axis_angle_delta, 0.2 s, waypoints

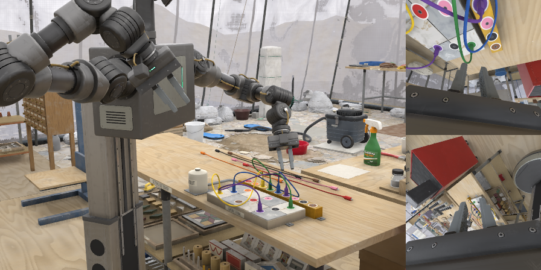R 358 -362 501, 37 47 -80, -70 -42 -57, 24. L 426 328 170, 30 -45 -84, 92 37 13, 25. Base. Camera 882 -1325 659, -42 88 -21, 90 43 -2

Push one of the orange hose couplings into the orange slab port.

right position: 0.0 0.0 0.0
left position: -1.8 3.6 1.0; rotation: 0.26 -0.60 -0.76 14.0
base: 0.0 0.0 0.0
